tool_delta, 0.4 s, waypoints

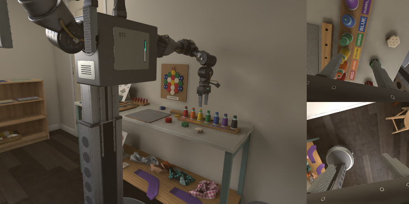R -148 -24 290, 0 100 0, -62 0 -78, 110. L 336 276 1203, 1 100 0, -66 1 -75, 70. Base. Camera 1226, 0 22 98, 100 -2 0

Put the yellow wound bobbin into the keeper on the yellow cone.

R501500500 L569584481499500528500 B500500500
